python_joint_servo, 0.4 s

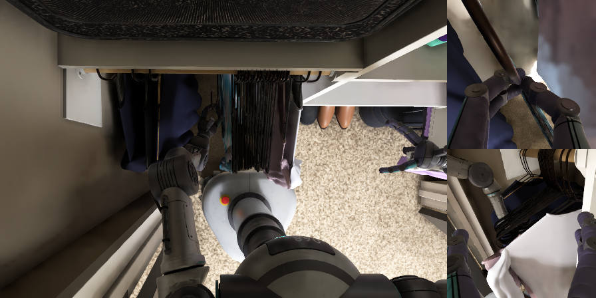R joints 139 76 7 108 20 -59 -34, 290 -201 976, 21 97 -7, 97 -22 -11, 83, tips 0 -50 96, 8 49 97, -8 49 97. L joints 65 12 16 66 -35 59 71, 402 145 675, 84 -33 -43, -44 -88 -17, 0, tips 0 4 95, 8 -3 96, -8 -4 96. Torso joints 308. Camera 289 145 1604, -1 -2 -100, 0 -100 2
right.servo_j([2.427, 1.332, 0.124, 1.882, 0.342, -1.029, -0.587])
right.gripper.move(0.083)
right.move_thumb(0.000, -0.050, 0.096)
right.move_index(0.008, 0.049, 0.097)
right.move_middle(-0.008, 0.049, 0.097)
left.servo_j([1.138, 0.213, 0.272, 1.146, -0.612, 1.029, 1.235])
left.gripper.move(0.000)
left.move_thumb(0.000, 0.004, 0.095)
left.move_index(0.008, -0.003, 0.096)
left.move_middle(-0.008, -0.004, 0.096)
torso.move(0.308)

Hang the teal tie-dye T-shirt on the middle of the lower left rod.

right.servo_j([2.428, 1.332, 0.123, 1.882, 0.341, -1.028, -0.587])
left.servo_j([1.517, 0.285, 0.241, 1.534, -0.513, 0.890, 1.170])
left.move_thumb(0.000, -0.009, 0.088)
left.move_index(0.008, 0.006, 0.091)
left.move_middle(-0.008, 0.009, 0.089)
